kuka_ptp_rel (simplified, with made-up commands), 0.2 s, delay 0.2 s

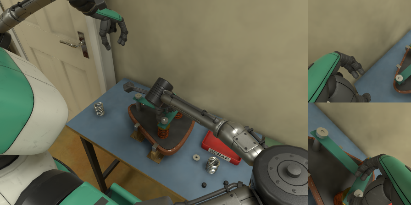R joints 126 48 -112 124 69 -64 72, 482 -91 982, 0 0 -100, 98 19 0, 38, tips 19 21 124, 24 74 125, 6 74 125, -10 40 66, -21 39 60. L joints 121 46 -74 103 85 -92 47, 501 123 1196, 1 0 -100, -98 20 -1, 40, tips 15 -20 124, 24 -74 125, 6 -75 125, -10 -40 66, -22 -39 59. Torso joints 226. Base. Camera 36 -315 1514, 63 37 -69, 53 -85 2

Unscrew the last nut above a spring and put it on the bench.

R: PTP_REL {A1 1.10, A2 0.08, A3 -1.06, A4 0.61, A5 0.15, A6 0.37, A7 0.46}
R: GRIP(41.1)
R: SET_thumb({thumb_x 0.4, thumb_y 1.8, thumb_z 0.0})
L: PTP_REL {A1 -0.02, A2 0.09, A3 0.02, A4 0.07, A5 0.01, A6 0.02, A7 -0.01}
L: GRIP(40.2)
